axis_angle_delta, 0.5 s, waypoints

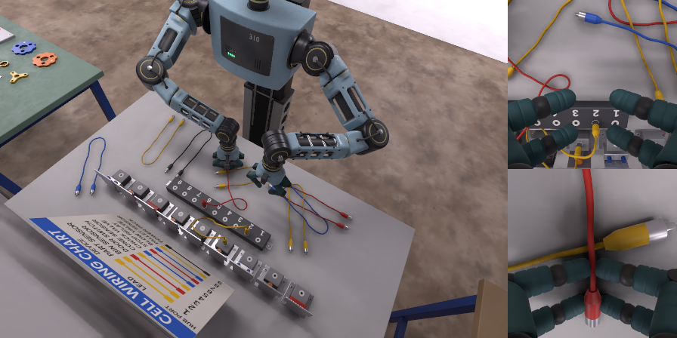R 305 57 -8, 0 0 -100, 53 -85 0, 0, tips 19 -8 108, 19 9 108, -19 13 108, -19 -12 108. L 389 272 156, -1 0 -100, 1 100 0, 26, tips 19 21 109, 19 -21 109, -19 -21 109, -19 21 109. Base. Camera 807 419 930, -49 -24 -84, -52 85 6

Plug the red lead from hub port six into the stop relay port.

right position: 1.5 -0.5 2.1; rotation: 0.61 0.79 0.01 2.0; gripper: 0.0; thumb: 0.0 1.0 -0.8; index: 0.0 -1.7 -1.3; middle: 0.0 -1.5 -1.3; ring: 0.0 1.5 -1.3
left position: 0.0 0.0 0.0; rotation: -0.12 0.45 -0.89 0.1; gripper: 2.6; thumb: 0.0 0.0 -0.1; index: 0.0 0.0 0.0; middle: 0.0 0.0 0.0; ring: 0.0 0.0 0.0
base: 0.0 0.0 0.0
